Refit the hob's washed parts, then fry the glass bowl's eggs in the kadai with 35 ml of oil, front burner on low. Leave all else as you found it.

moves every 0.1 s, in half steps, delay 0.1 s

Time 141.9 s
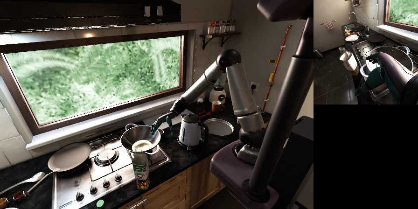C527 R504639427486570430402500519096t515488623i521606624m504607625r488607621l472604602e581539422

hold
hold
hold
hold
hold
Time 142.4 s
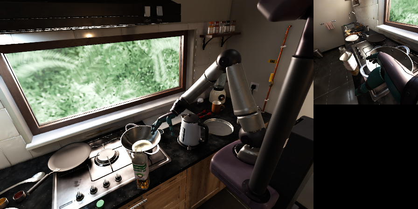C527 R504639427486570430402500519096t515488623i521606624m504607625r488607621l472604602e581539422

hold
hold
hold
hold
hold
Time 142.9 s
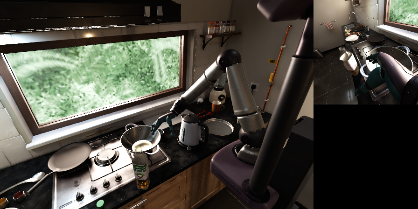C527 R504639427486570430402500519096t515488623i521606624m504607625r488607621l472604602e581539422

hold
hold
hold
hold
hold
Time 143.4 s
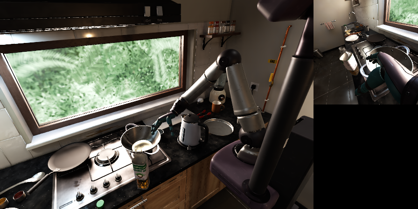C527 R504639427486570430402500519096t515488623i521606624m504607625r488607621l472604602e581539422

hold
hold
hold
hold
hold
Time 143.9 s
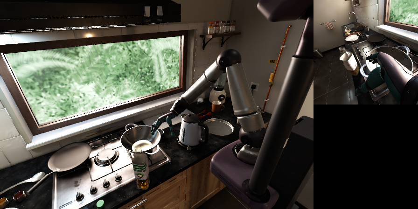C527 R504639427486570430402500519096t515488623i521606624m504607625r488607621l472604602e581539422

hold
hold
hold
hold
hold
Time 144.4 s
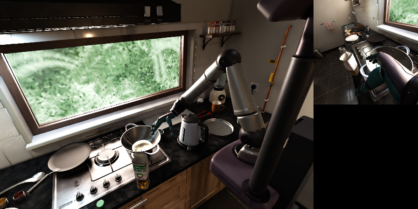C527 R504639427486570430402500519096t515488623i521606624m504607625r488607621l472604602e581539422

hold
hold
hold
hold
hold
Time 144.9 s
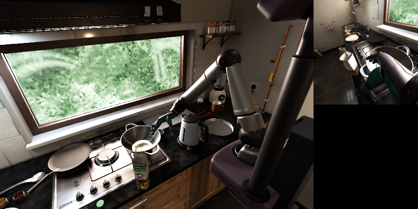C527 R504639427486570430402500519096t515488623i521606624m504607625r488607621l472604602e581539422

hold
hold
hold
hold
hold
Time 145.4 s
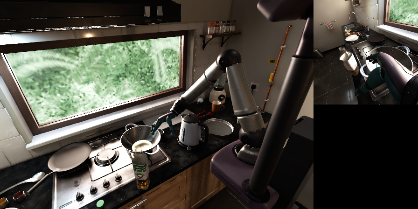C527 R504639427486570430402500519096t515488623i521606624m504607625r488607621l472604602e581539422

hold
hold
hold
hold
hold
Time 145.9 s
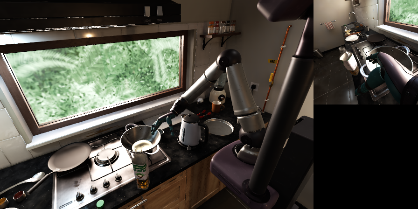C527 R504639427486570430402500519096t515488623i521606624m504607625r488607621l472604602e581539422

hold
hold
hold
hold
hold
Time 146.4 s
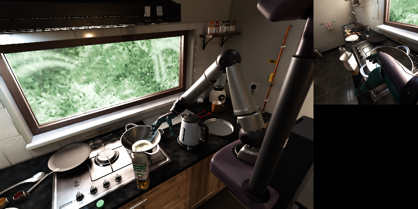C527 R504639427486570430402500519096t515488623i521606624m504607625r488607621l472604602e581539422

hold
hold
hold
hold
hold
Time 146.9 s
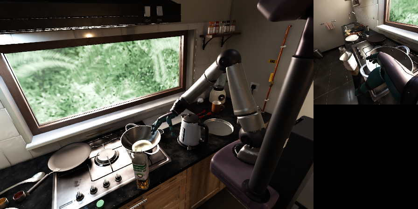C527 R504639427486570430402500519096t515488623i521606624m504607625r488607621l472604602e581539422

hold
hold
hold
hold
hold
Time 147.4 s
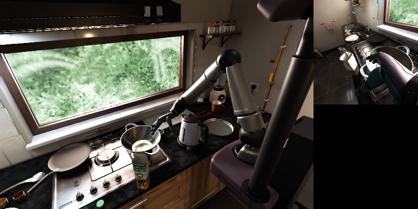C527 R504639427486570430402500519096t515488623i521606624m504607625r488607621l472604602e581539422

hold
hold
hold
hold
hold
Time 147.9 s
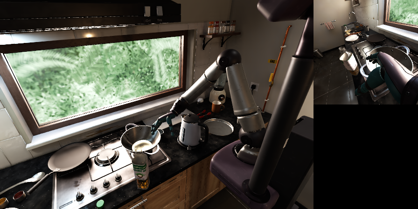C527 R504639427486570430402500519096t515488623i521606624m504607625r488607621l472604602e581539422

hold
hold
hold
hold
hold
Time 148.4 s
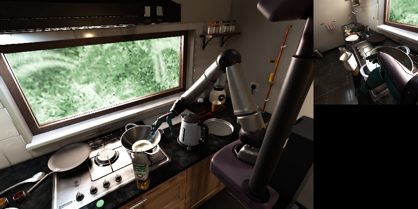C527 R504639427486570430402500519096t515488623i521606624m504607625r488607621l472604602e581539422

hold
hold
hold
hold
hold
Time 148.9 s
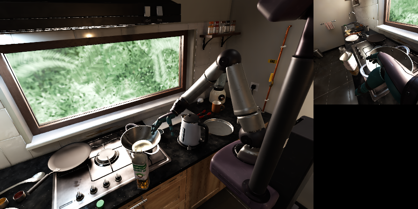C527 R504639427486570430402500519096t515488623i521606624m504607625r488607621l472604602e581539422

hold
hold
hold
hold
hold
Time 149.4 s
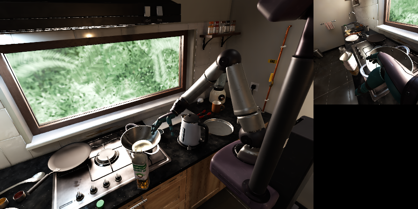C527 R504639427486570430402500519096t515488623i521606624m504607625r488607621l472604602e581539422

hold
hold
hold
hold
hold
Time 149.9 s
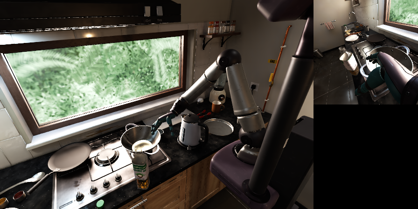C527 R504639427486570430402500519096t515488623i521606624m504607625r488607621l472604602e581539422

hold
hold
R521490508501506503500t500504501i500496501m500497500r500497500l500498501
R542482519504512506500t500517501i500485501m500487500r500487500l500491505
R574468535505522512500i500485501r500487500l500492504
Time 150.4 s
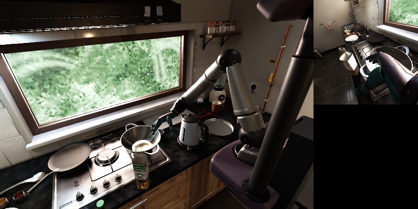C527 R506638428484570430402499521091t515495624i521599626m504601625r488601621l472600604e583537421

R595462546508528515500t500512500i500489500m500488500r500488500l500493503
R613458555510534516500t500512500i500489500m500488500r500488500l500492503
R621460557511536514500t500514500i500489500m500488500r500488500l500488502
R625464559511536514500t500513500i500489500m500488500r500488500l500484501
R628468558513534513500t500509500i500489500m500488500r500488500l500488500
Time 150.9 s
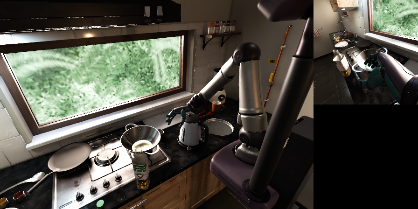C527 R527630440460571442411486544048t515517624i521579626m504581625r488580621l472582609e596531411

R628472558513532513500t500502500i500494500m500493500r500495500l500495500
R629476556514530512500t500502500i500496500m500495500r500496500l500496500
R629480556513530509500t501500500i500498500m501500500
R629484556514530507500t501509499i500494499m500498500
R629486556514530507500t500503499i500498499m500499500
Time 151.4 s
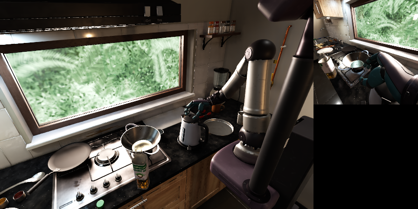C527 R553625454443572461425473561034t515523624i521570625m504573625r488572621l472574609e603529405

R629490554514528507500t500510498i500495499m500496499
R629494554515528505500t500497500i500503500m500499500
R629496554516528504500t500496501
R629498554514528503500i500504501
R629500554515528501500
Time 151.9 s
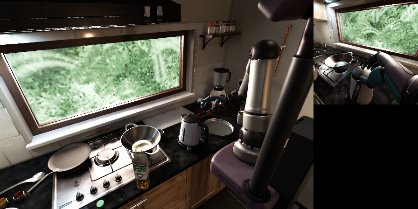C527 R580623467433573483441463572033t515523624i521571625m504571625r488572621l472574609e609530409

R628504553515528501500
R628506553516528499500
R626508552516526499500
R626510552514526498500
R627512551515526496500
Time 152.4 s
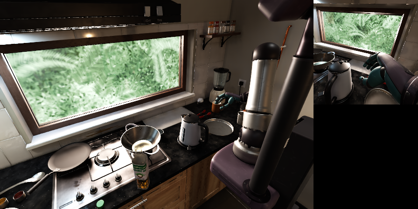C527 R607625480432573505456454577033t515523624i521571626m504571625r488572621l472574609e618535418

R627514551515528496500e545532545
R625516550516528495500
R624518552514526494500
R622518551514526494500
R623520549513526493500
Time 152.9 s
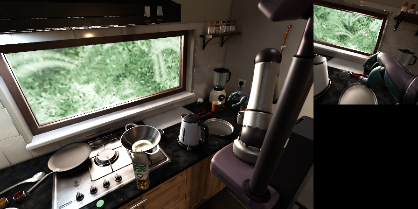C527 R634629493437574525470447579033t515523624i521571626m504571625r488572621l472574609e628542427

R623524549513528491500
R623526549514528489500
R621528550514528489500
R621528550513528488500
R619530549513528488500e549552527
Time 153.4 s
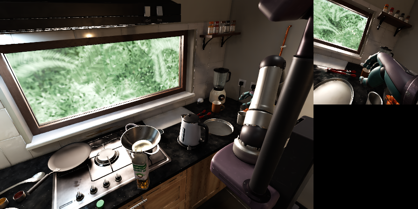C527 R660634505449574544482441579033t515523624i521571626m504571625r488572621l472574609e640552433

R620534547511528488500e547554526
R618536546512530486500e545558525
R617540548510530485500
R615542547509530482500
R615544547509530482500
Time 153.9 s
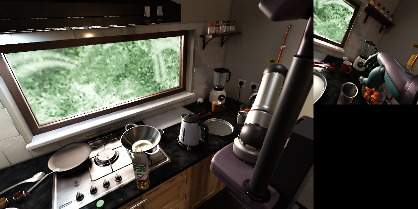C527 R686642517467574558492436577033t515523624i521571626m504571625r488572621l472574609e650564438

R613548546507532481500
R612550545507532481500
R607554545505534480500
R600554542504532479500
R581548534502528483500
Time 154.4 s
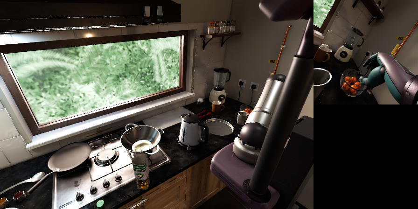C527 R711654527491574566500434575033t515523624i521571626m504571625r488572621l472574609e658579442

R562538524501522485500
R536522514
R515508505501508494500
hold
R498498499
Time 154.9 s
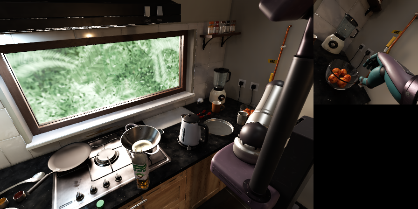C527 R720659531503574567503433574033t515523624i521571626m504571625r488572621l472574609e661585443

hold
hold
hold
R496498498
R495500497
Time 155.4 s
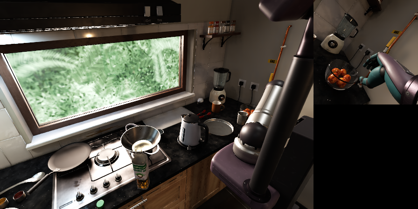C527 R720659531503574567503433574033t515523624i521571626m504571625r488572621l472574609e660585443

hold
R496498498
hold
hold
hold
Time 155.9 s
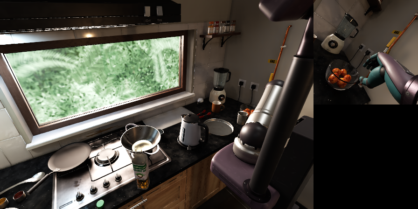C527 R719659531503574567503433574033t515523624i521571626m504571625r488572621l472574609e660584443

R485510499500496500500
R472526502500490500500e496520512
R454546506500484500500
R449562512500480500500
R457572519500484500500
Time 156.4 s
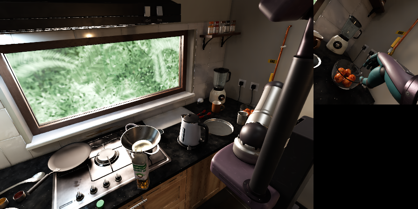C527 R713665532498574567497433574033t515523624i521571626m504571625r488572621l472574609e660589445

R472578524
R487570525
R495562522
R498554517
R498550513
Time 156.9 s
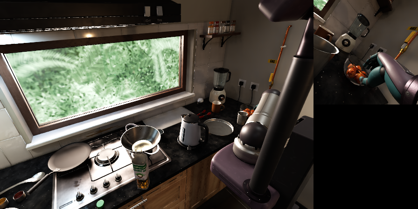C527 R710680537495575567494433574033t515523624i521571626m504571625r488572621l472574609e662602447

R496546512
R497542510
R499528506
R499514502
hold
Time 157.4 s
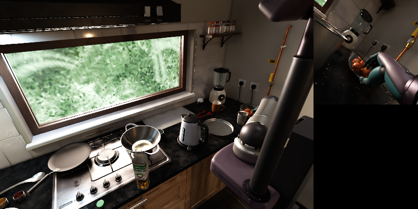C527 R709688540495574567494433574033t515523624i521571626m504571625r488572621l472574609e663610448

hold
hold
Rt500505500i500494500m500495500r500495500l500494500
hold
Ri500494500m500495500r500495500l501500500
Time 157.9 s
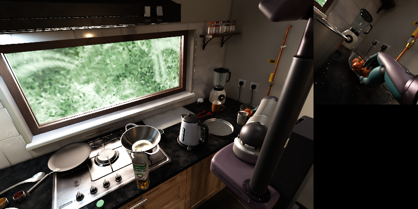C527 R709688540495574567494433574026t515526624i521567626m504567625r488568621l472571609e663610448

Rt500504500i500494500m500495500r500495500
Ri500494500m500495500r500495500
Rt500504500i500494500m500495500r500495500
Rt500504500m500495500r500495500
Rt500504500i500499499m500495500r500495500
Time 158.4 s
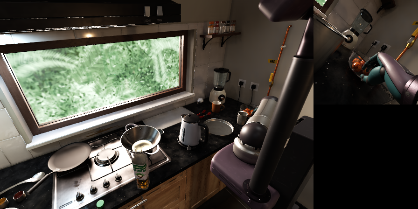C527 R709688540495574567494433574013t515532624i521560626m504560625r488561622l473573609e663610448

Rt500504500m500495500r500495500
Rt499504500m500495500r500495500
Rt499504500m500495500r500495500
Rt500501500m500500499r500499500
Rt502516494i499491497m500497498r500497498l500499500
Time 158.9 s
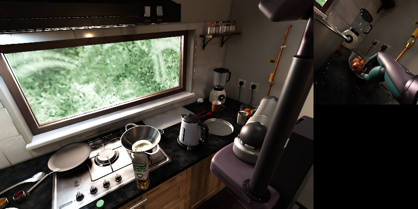C527 R709688540495575567494433574007t515535625i521560625m504554625r488556622l473573609e663610448

Rt504532484i499483493m501493496r500494497l500498500
Rt506541475i499479490m501489494r501493497l500497500
Rt505539476i499482492r501493497
Rt505538477i499482492m500489494r501493497l500498500
Rt504537478l500498500
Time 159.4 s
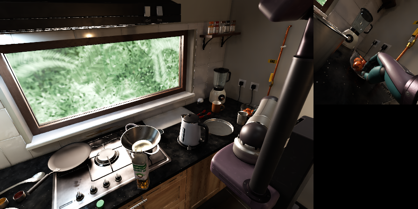C527 R709689540495575566494434575000t517541623i516556623m504552624r488553621l472570609e662610448

Ri503480491m501489494l500498500
Ri503479491r500497499l500498500
hold
Rt500536478m500490495l500498500
hold
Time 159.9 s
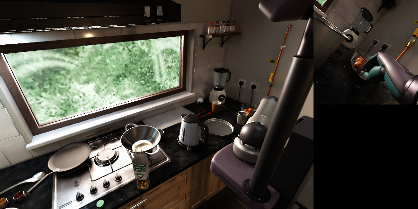C527 R709689540495575566494434575000t520541623i522556624m505551624r487552621l472567609e662610448

Rt499537478i498480491r501496498l501497500
R499490497
hold
R500490496t500536478i502479490l500498500
Ri503478489r500499500
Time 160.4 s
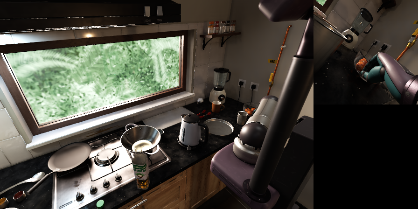C527 R709688540495575566495434575000t519541623i518556624m504549624r488549619l473564609e662610448

hold
Rt497536478i499480490m501492495r500498499l500498500
Rr501494497
hold
Rt497536478i501479490r501496498l500498500
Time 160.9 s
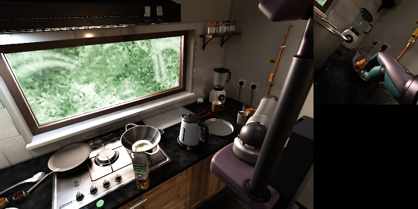C527 R709688540495575566495434575000t519541623i518556624m505550624r488549619l472561609e662610448

hold
hold
Rt496535479l501498499
hold
R499486497
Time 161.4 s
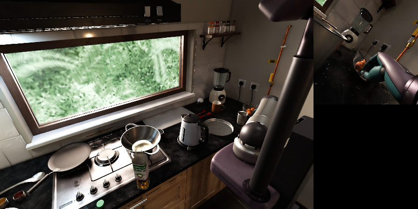C527 R709688540495575566495434575000t519541623i520556624m505550624r488549620l473558608e662610448

R497470496t495535479m500492496
R496446496
R494424495
R493408492t494535479r500496498e484430505
R491402491503498499500e481426502
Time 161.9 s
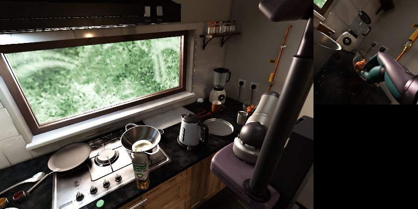C527 R709678539495575566495434575000t519541623i520556624m504550624r488550620l473558608e661600448

R487402491
R480404490503496499500t493535479r501495497
R467404486503490499500
R448404478503484499500
R427406472503476499500
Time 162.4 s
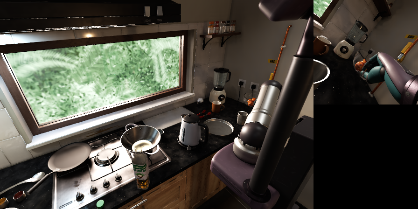C527 R704658537492575565491434575000t518541623i520556624m504550624r488549619l473558608e655583447

R410410466503472499500
R398414462503468499500
R393420459502468501500e454426484
R388426455502468501500e451430482
R384430455504468502500
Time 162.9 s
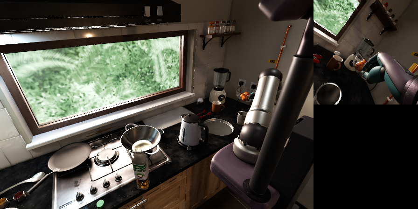C527 R682641529478575562476434571000t518541623i520556624m504550624r488550619l473558608e646565443

R383436452504470500500
R381438451504470500500t493535479r501494497
R379444450502470501500
R378448449502470501500
R376452448502470501500
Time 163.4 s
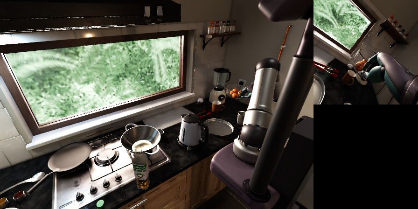C527 R657629519465575556461434564000t518541623i520556624m504550624r488550619l473558608e634551436

R376454448502470501500
R376458448502470501500i500479490m501493496r501493496
R377462447502470501500e448458465
R375464446504470502500
R373466445504470502500
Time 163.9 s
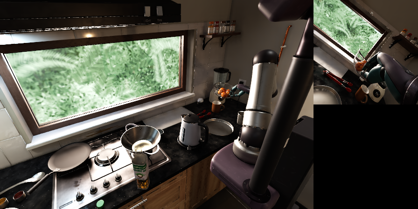C527 R631621508454575548449434555000t518541623i519556624m504550624r487549619l473558608e623541427

R373470445504472502500
R374472443502472501500
R374476443502470501500
R374478443502468501500r502493496
R374482443504468502500
